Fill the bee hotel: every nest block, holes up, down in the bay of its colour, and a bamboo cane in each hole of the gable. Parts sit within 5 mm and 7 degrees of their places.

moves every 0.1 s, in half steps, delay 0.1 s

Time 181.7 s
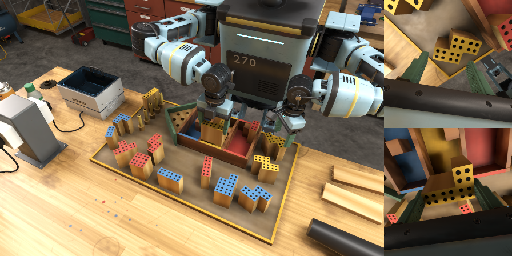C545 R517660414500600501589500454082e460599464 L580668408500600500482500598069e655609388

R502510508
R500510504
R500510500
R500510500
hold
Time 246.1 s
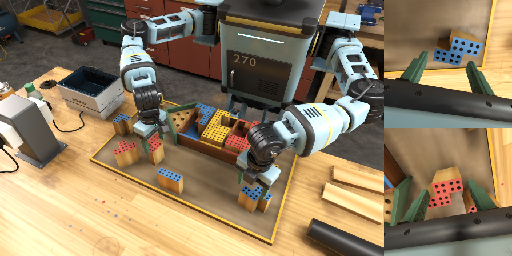C545 R464672405500600500441500419070e447603479 L545668356500600500572500430069e616607385

R502526499500500500495
R500516500
R500508500
hold
hold
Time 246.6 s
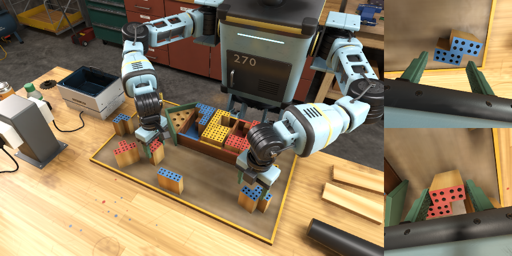C545 R464678405500600500441500419065e448606478 L545668356500600500572500430069e616607385

R501500502500500500479
hold
R500500500
hold
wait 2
R500488500
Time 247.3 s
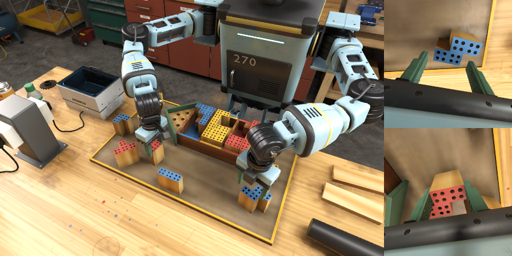C545 R464678405500600500441500419054e447606478 L545668356500600500572500430069e616607385

R500472500
R500438500
R500412500
R502402499500498500500e503448505
R507412501503494501500
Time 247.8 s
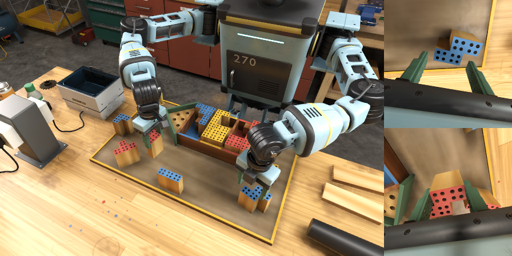C545 R464663405500600499441500419054e447601480 L545668356500600500572500430069e616607385

R531440505503482501500
R561470512500466500500
R592492517500448500500
R610496519500438500500
R621500523500432500500
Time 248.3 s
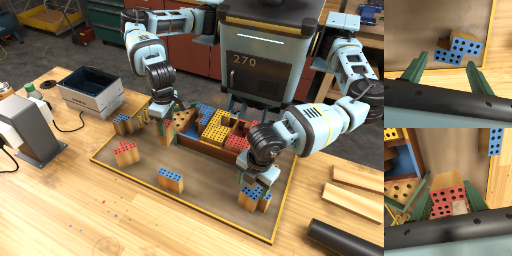C545 R479652407499600500469500405054e449593479 L545668356500600500572500430069e616607385

R625500523501430497500
R624500524501430497500e536492459
R623500522502430499500e543490454
R623498522500430500500e548492451
R623500522500430500500e553498449
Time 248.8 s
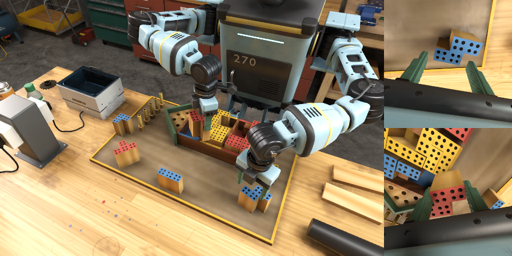C545 R513652413499600500533500406054e457591469 L545668356500600500572500430069e616607385

R623498522499430498500e562498447
R621502523502432499500
R611506521502438499500
R595506515499446498500
R562508511499464498500
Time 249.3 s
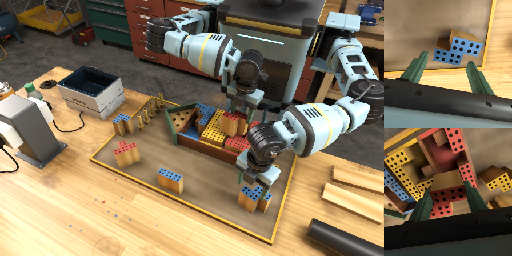C545 R545653419500600500582500443054e474592455 L545668356500600500572500430069e616607385

R534502506500480500500
hold
R503500501
hold
hold
hold
